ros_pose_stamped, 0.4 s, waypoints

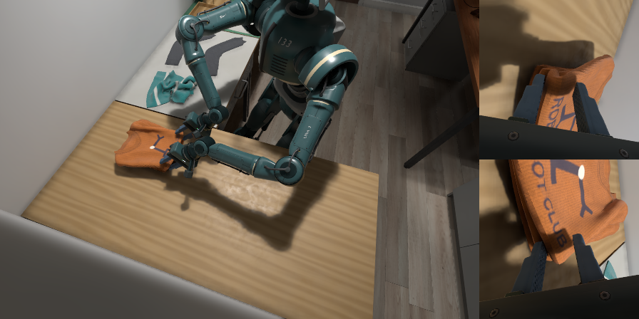R 509 -21 854, 70 -36 -62, 46 -44 78, 33. L 608 86 852, 69 -36 -63, 47 -44 77, 35. Base. Camera 569 614 1673, -24 -44 -87, -89 46 1
right_pose: {position: {x: 0.5087, y: -0.0207, z: 0.8543}, orientation: {x: 0.806, y: 0.397, z: 0.261, w: 0.353}}
right_gripper: {position: 0.0328}
left_pose: {position: {x: 0.6084, y: 0.0860, z: 0.8516}, orientation: {x: 0.809, y: 0.399, z: 0.257, w: 0.348}}
left_gripper: {position: 0.0352}
base: {forward: 0.0000, left: 0.0000, turn_left: 0.000}

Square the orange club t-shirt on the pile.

right_pose: {position: {x: 0.4941, y: -0.0066, z: 0.8563}, orientation: {x: 0.811, y: 0.399, z: 0.255, w: 0.344}}
right_gripper: {position: 0.0369}
left_pose: {position: {x: 0.5971, y: 0.0966, z: 0.8532}, orientation: {x: 0.813, y: 0.400, z: 0.254, w: 0.337}}
left_gripper: {position: 0.0392}
